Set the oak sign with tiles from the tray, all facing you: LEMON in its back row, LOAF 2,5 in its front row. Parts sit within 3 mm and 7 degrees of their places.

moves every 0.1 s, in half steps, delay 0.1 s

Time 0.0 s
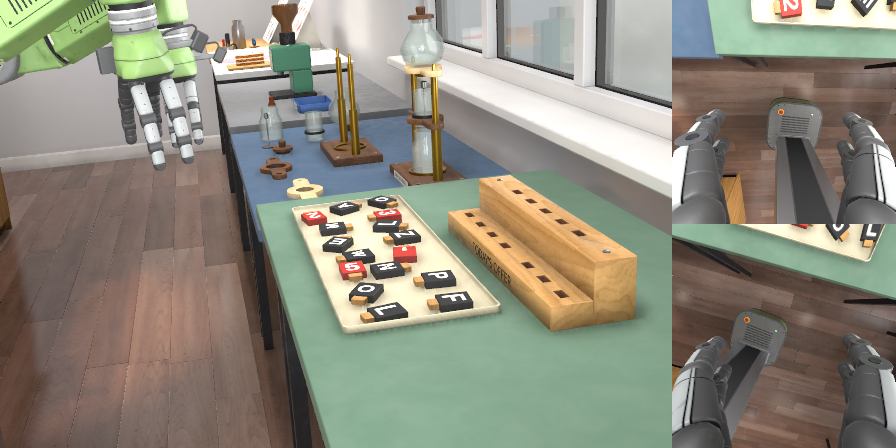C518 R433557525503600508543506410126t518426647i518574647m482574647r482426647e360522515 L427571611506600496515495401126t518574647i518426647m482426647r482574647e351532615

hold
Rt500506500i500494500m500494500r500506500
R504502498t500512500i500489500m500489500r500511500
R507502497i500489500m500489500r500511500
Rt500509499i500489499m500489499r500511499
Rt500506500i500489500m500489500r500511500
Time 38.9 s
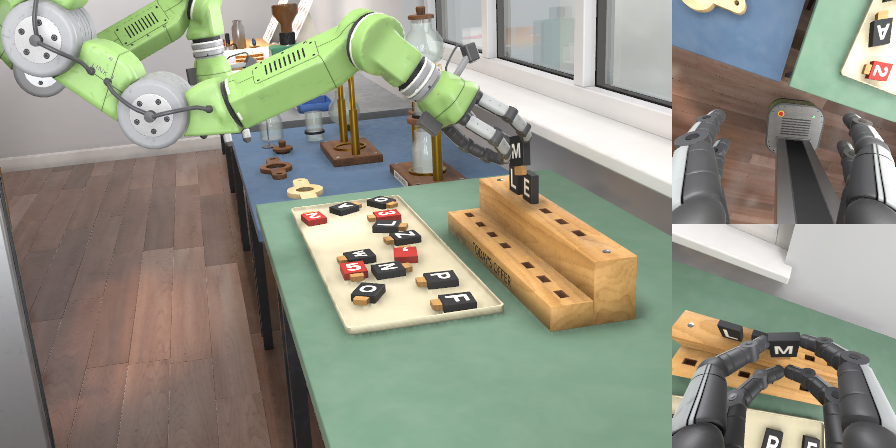C518 R554573545576565508530477407031t518477647i518524647m482507642r482493642e431549543 L437581653507600498545495411126t518574647i518426647m482426647r482574647e362540633

R531518482535524496500
R514512492518512497500
Rt500511496i500482494m500501500r500499500
Rt500507498i500488496m500506502r500494502
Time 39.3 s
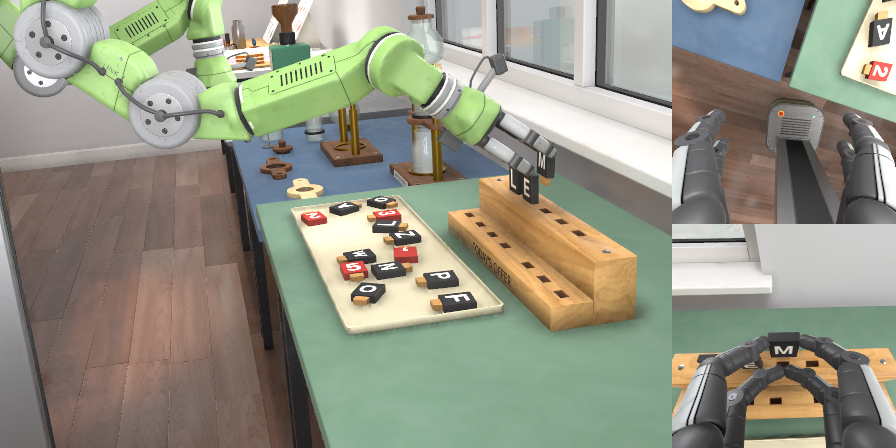C518 R561576541578561511515499401031t518477647i518524647m482507642r482493642e435548541 L437581653507600498545495411126t518574647i518426647m482426647r482574647e362540632

Rt500506498i500490497m500508503r500492503
R497500501
hold
R499506502499500497500m500501500r500499500
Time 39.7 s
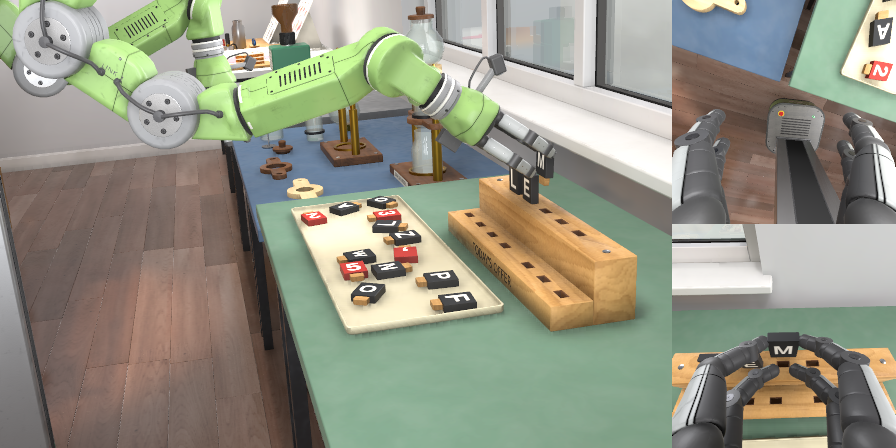C518 R561576541579561511515498401032t518476647i518524647m482514644r482486644e435549541 L437581653507600498545495411126t518574647i518426647m482426647r482574647e362540632

R499518502500502493500
R497532501500502493500
R496538502
R497536501
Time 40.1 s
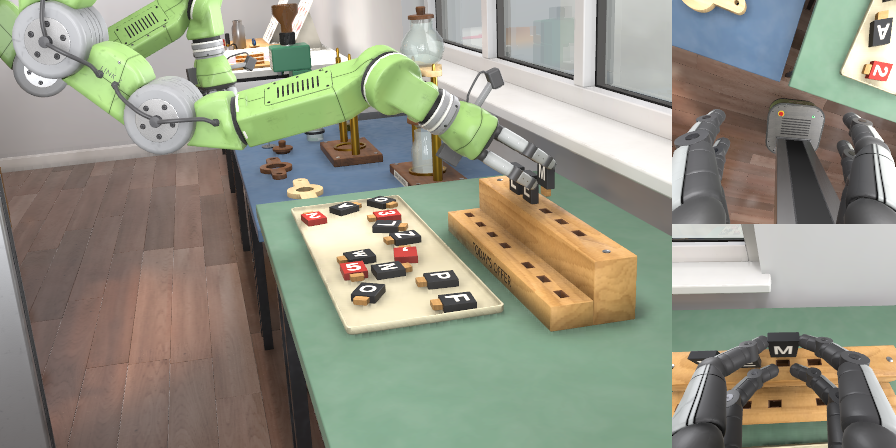C518 R561581542581558510514498401032t518476647i518524647m482514644r482486644e434550541 L437581653507600498545495411126t518574647i518426647m482426647r482574647e362540633

R497524501
R497514501
R499510502
R500506500
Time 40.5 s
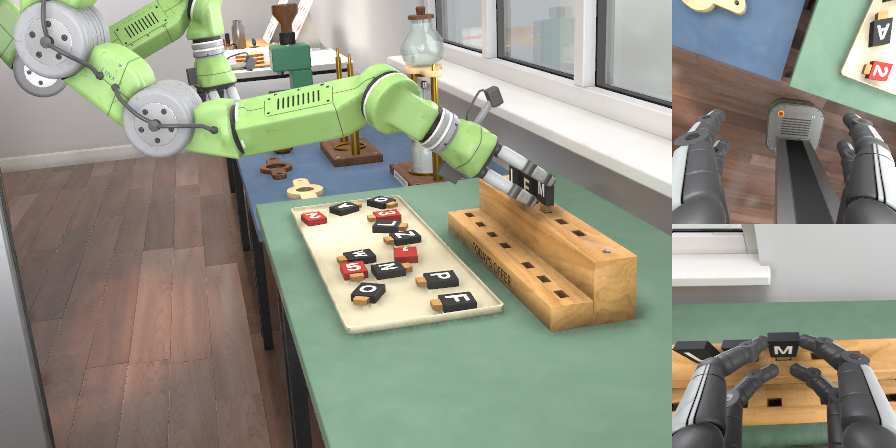C518 R561586542581558510514498401032t518476647i518524647m482514644r482486644e433551541 L437581653507600498545495411126t518574647i518426647m482426647r482574647e362540632

R498502499
hold
R497498501
hold
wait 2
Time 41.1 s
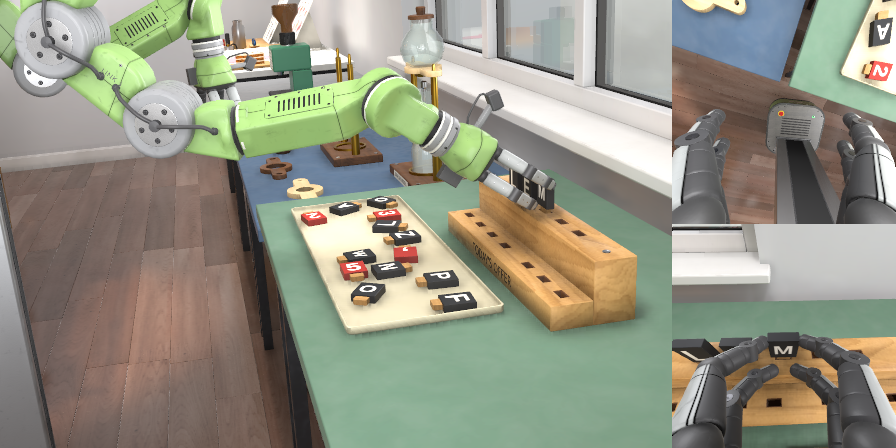C518 R561587542581558510514498401032t518476647i518524647m482514644r482486644e433552541 L437581653507600498545495411126t518574647i518426647m482426647r482574647e362540632

R497496501
hold
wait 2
R497502501
R498506499t500505499i500492498
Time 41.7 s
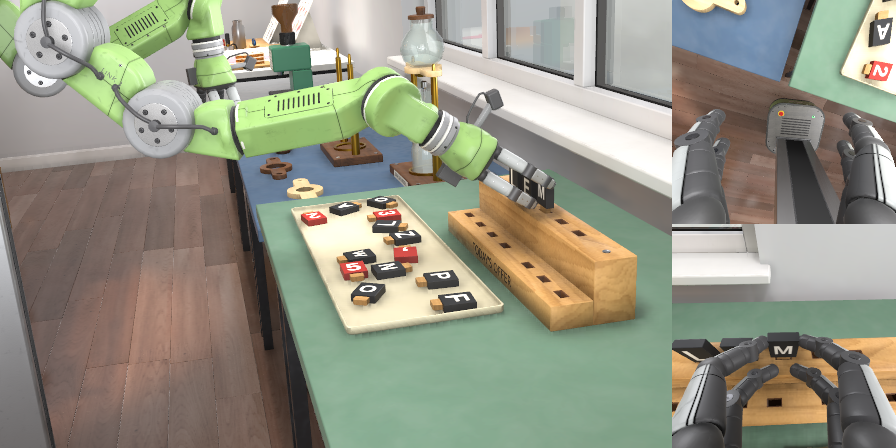C518 R561587542581558510514498401032t518476647i518524647m482514644r482486644e433552541 L437581653507600498545495411126t518574647i518426647m482426647r482574647e362540632

Rt500502499i500497499
Rt500499500i500501500
Rt500499500m500502500r500498500
Rt500498500i500502500m500503500r500497500
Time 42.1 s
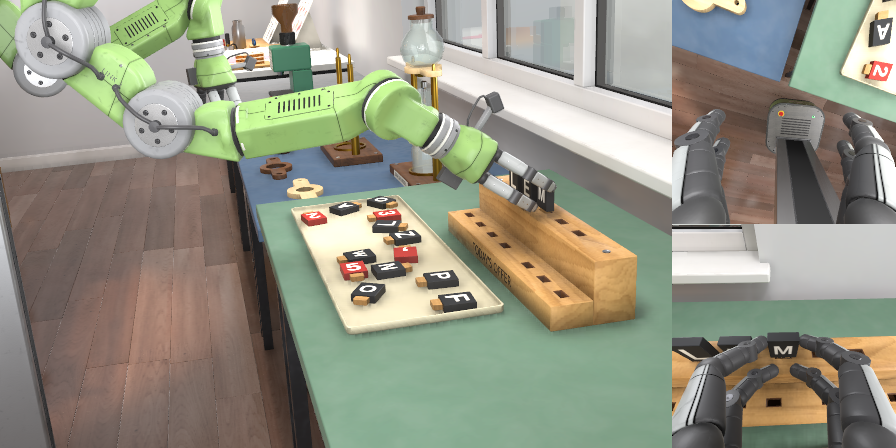C518 R561588542581558510514498401034t518475647i518525647m482514644r482486644e433552541 L437581653507600498545495411126t518574647i518426647m482426647r482574647e362540633

Rt500498500i500502500m500504500r500496500
Rt500498500i500503500
Rt500499500i500501500m500505501r500495501
R497496501m500505501r500495501
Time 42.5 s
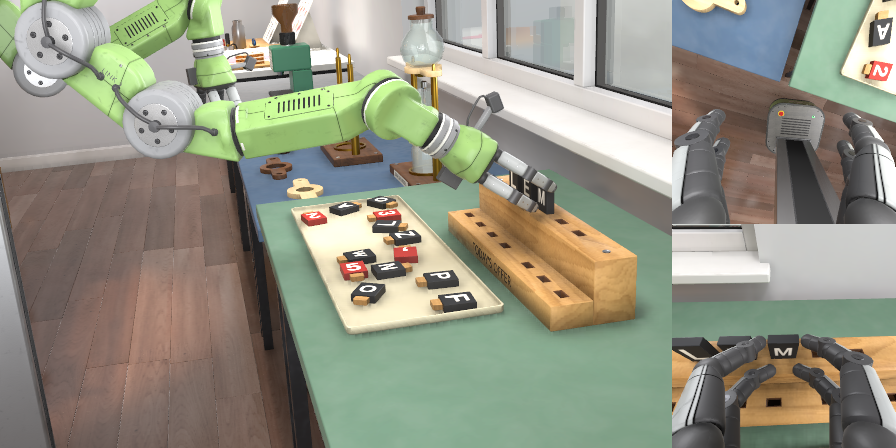C518 R561588542581558510514498401039t518473647i518527647m482518644r482482644e433552541 L437581653507600498545495411126t518574647i518426647m482426647r482574647e362540632

R493488500i500499500r500496501
R486480500497498501500
R474482496490496508500t500501500m500503501r500497501
R462490492484492518500t500499500i500501500m500505501r500495501
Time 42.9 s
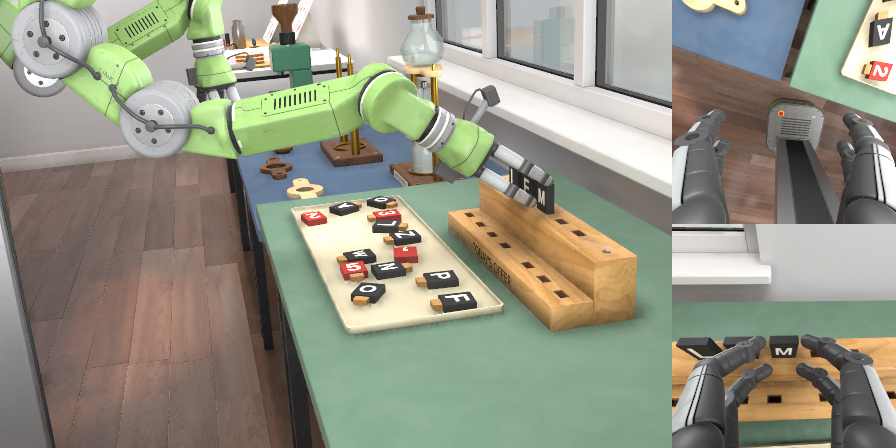C518 R558585541579560509516495401038t518473647i518527647m482522645r482477645e431551542 L437581653507600498545495411126t518574647i518426647m482426647r482574647e362540633

R445496486475484529500m500505501r500495501e496494500
R428502483466478538500m500504501e497490501
R420504480462472545500e502486501
R417508478463468547500
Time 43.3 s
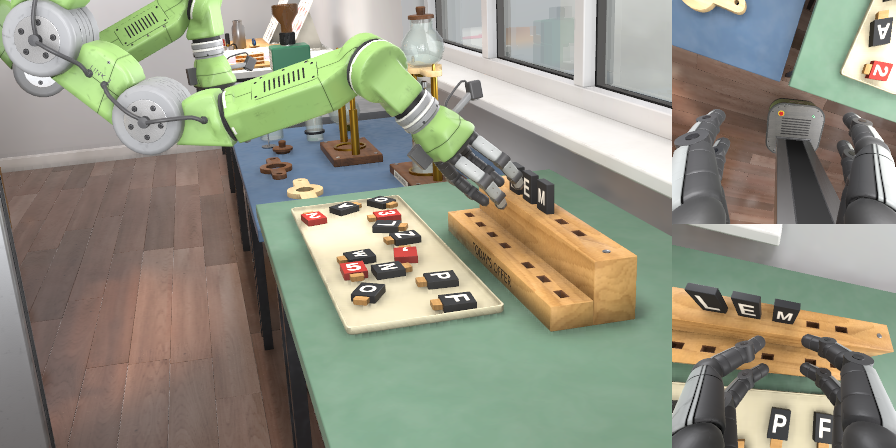C518 R543586538560580504534479408040t518472647i518528647m482527646r482473646e430549542 L437580653507600498545495411126t518574647i518426647m482426647r482574647e362540632

R417510478462466549500 L497500501
R416512480461466551500
R419512479461464551500
R420514480459464552500
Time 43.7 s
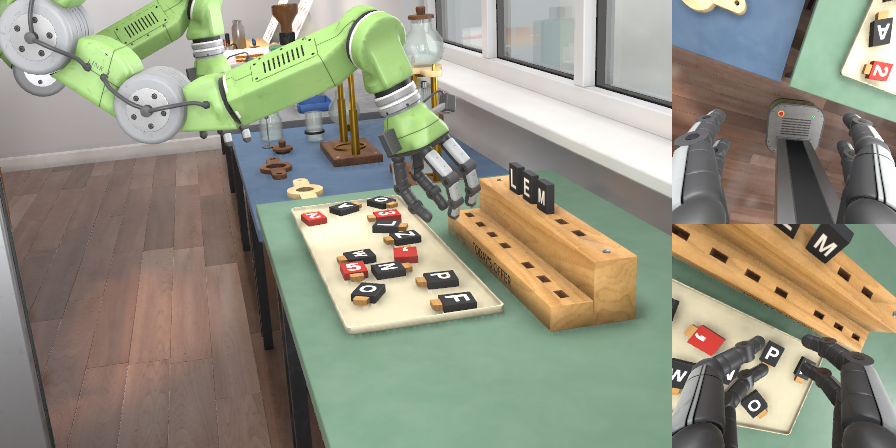C518 R526589533533594492561472426040t518472647i518528647m482527647r482473646e431547542 L437581653507600498545495411126t518574647i518426647m482426647r482574647e362540632

R422514481457466553500
R425518480458470554500
R427522480459474557500
R435526480460478555500
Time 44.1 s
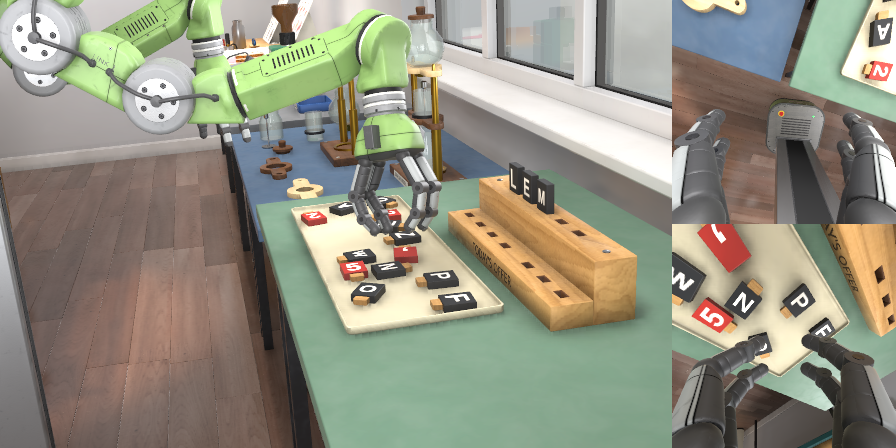C518 R507593528496593462588486454040t518472647i518528647m482527647r482473646e433544545 L437581653507600498545495411126t518574647i518426647m482426647r482574647e362540632

R452524486470486543500
R470520491482492529500
R484510495490496515500
R494502498
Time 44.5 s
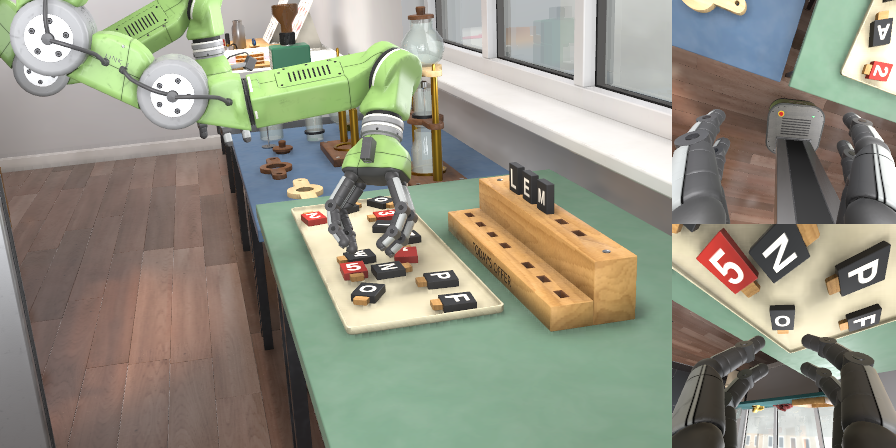C518 R500597525479583448593500462040t518472647i518528647m482527647r482473646e436543547 L437581653507600498545495411126t518574647i518426647m482426647r482574647e362540632

hold
R497500501
hold
hold
R498502499
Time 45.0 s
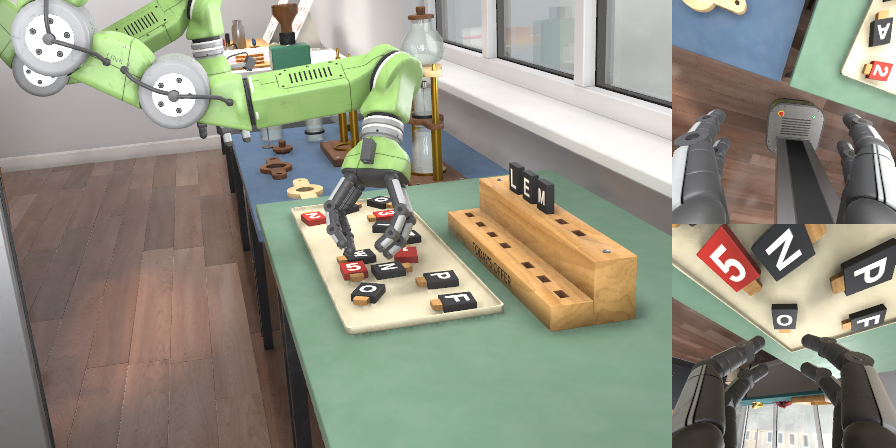C518 R499597525478582447593500462040t518472647i518528647m482527647r482473646e437543547 L437581653507600498545495411126t518574647i518426647m482426647r482574647e362540632

hold
hold
hold
R498524499
R498548499500502500500
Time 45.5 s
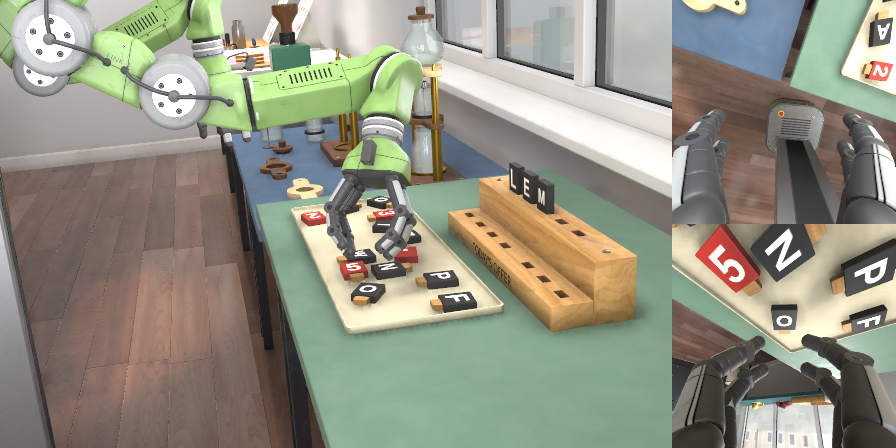C518 R500598525478582447593500462040t518472647i518528647m482527647r482473646e437543547 L437580653507600498545495411126t518574647i518426647m482426647r482574647e362540632

R499546497
R501532498
R500522500
R497518501
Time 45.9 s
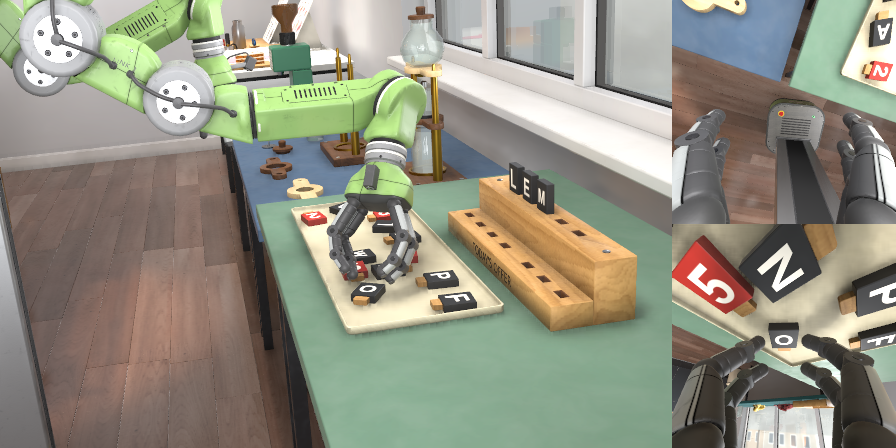C518 R500607524477582447592500461040t518472647i518528647m482527647r482473646e438546547 L437581653507600498545495411126t518574647i518426647m482426647r482574647e362540632

R496512500
R497508501
hold
hold
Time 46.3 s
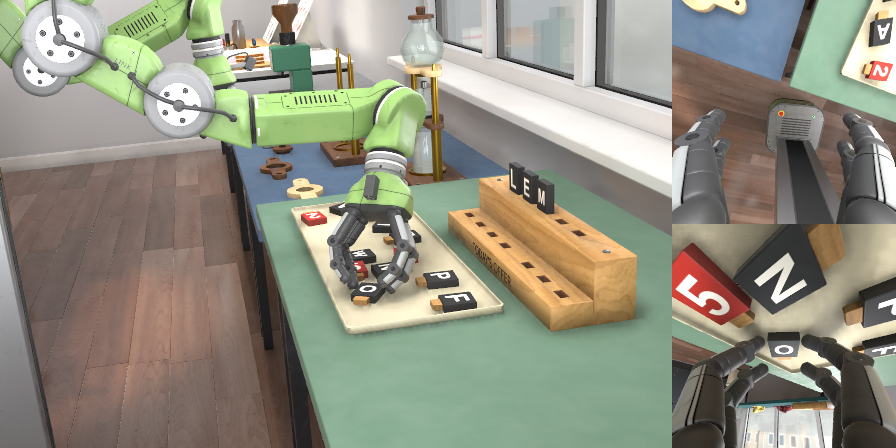C518 R500610524478582447592500461040t518472647i518527646m482527647r482473646e438547547 L437580653507600498545495411126t518574647i518426647m482426647r482574647e362540632

hold
Rt500506499i500495500m500495500r500505500
Rt500511499i500490500m500490500r500510500
Rt500504499i500495499m500495499r500505499
